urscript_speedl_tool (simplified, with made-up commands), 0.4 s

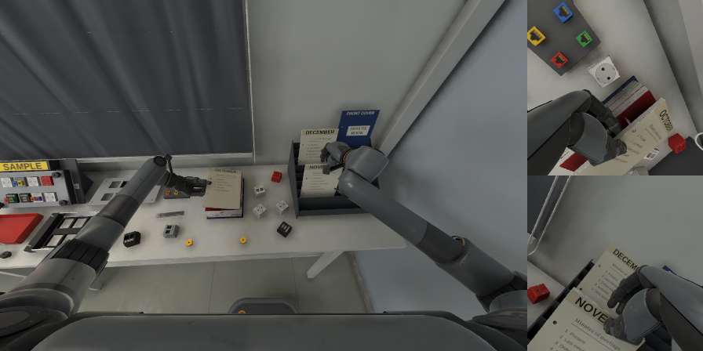R 233 475 454, -1 96 27, -4 -27 96, 15, tips 16 31 123, 25 63 124, 6 63 124, -14 62 121. L -245 628 466, 99 12 9, 13 -99 -11, 2, tips 17 -34 124, 24 -54 124, 6 -52 124, -13 -51 121. Base. Head 0 50. Camera 722, 0 77 64, 100 0 0

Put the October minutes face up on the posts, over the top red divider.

right: speedl(in_tool([0.002, -0.022, 0.026, 0.30, -0.01, 0.00]), a=5)
right: rq_move(232)
right: set_thumb([0.000, 0.011, 0.000])
right: set_index([0.000, -0.008, 0.000])
right: set_middle([0.000, -0.009, 0.000])
right: set_ring([-0.001, -0.011, 0.002])
left: speedl(in_tool([0.002, 0.010, -0.002, 0.71, -0.11, -0.21]), a=5)
left: rq_move(216)
left: set_thumb([0.000, 0.017, 0.000])
left: set_index([0.003, -0.018, 0.000])
left: set_middle([0.000, -0.028, 0.001])
left: set_ring([-0.003, -0.023, 0.000])
set_base([0.000, 0.000, 0.000])
set_head([0.00, 0.00])
